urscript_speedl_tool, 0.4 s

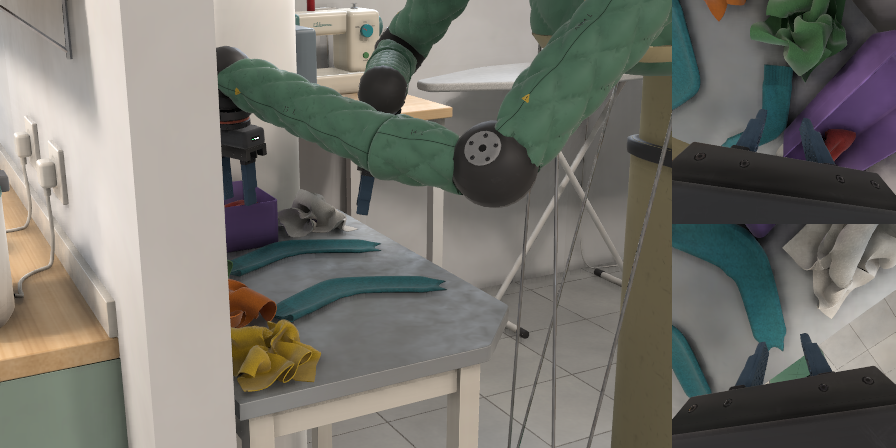R 41 484 1685, -17 98 0, 2 1 100, 46. L -173 435 1584, 4 100 6, -74 -1 67, 47. Base. Camera 560, 0 30 96, 100 2 0

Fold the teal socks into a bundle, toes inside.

speedl(in_tool([0.027, -0.049, 0.073, -0.01, -0.17, 0.00]), a=5) # right
rq_move(149) # right
speedl(in_tool([0.026, -0.031, 0.150, -0.01, -0.11, -0.19]), a=5) # left
rq_move(146) # left
set_base([0.000, 0.000, 0.000])
